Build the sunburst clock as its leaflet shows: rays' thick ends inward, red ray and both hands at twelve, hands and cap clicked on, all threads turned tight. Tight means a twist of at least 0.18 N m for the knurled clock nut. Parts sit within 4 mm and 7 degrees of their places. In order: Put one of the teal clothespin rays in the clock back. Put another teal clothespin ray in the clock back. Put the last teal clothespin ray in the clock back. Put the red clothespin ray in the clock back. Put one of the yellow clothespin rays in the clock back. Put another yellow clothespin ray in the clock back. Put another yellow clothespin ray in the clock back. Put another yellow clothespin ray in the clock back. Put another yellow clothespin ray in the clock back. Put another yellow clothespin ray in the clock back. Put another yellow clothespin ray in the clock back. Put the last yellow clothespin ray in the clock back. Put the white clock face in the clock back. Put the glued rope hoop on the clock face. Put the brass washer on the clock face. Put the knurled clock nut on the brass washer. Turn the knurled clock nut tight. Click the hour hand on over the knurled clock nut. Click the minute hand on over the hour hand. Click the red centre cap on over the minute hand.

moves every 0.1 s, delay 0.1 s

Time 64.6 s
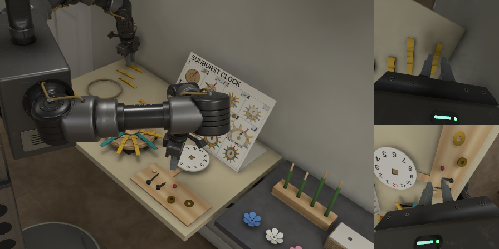C540 R515771508500600500477500403021e531672457 L462786692512598517556480580021e405685661

L501500499
hold
hold
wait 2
L501500499
L501500499
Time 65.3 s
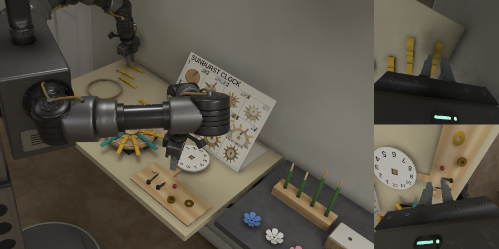C540 R515771508500600500477500403021e531672457 L462786692512598517556479580021e405685661

hold
hold
L500506501500498500500
L501512502
L501514502499498501500
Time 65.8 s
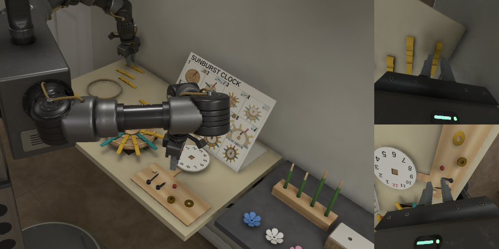C540 R515770508500600500477500403021e531672457 L462787692512598517555479581021e405686661

L501510501
L501506501
L500502500
L498501498498500502500
L496502495494500504500
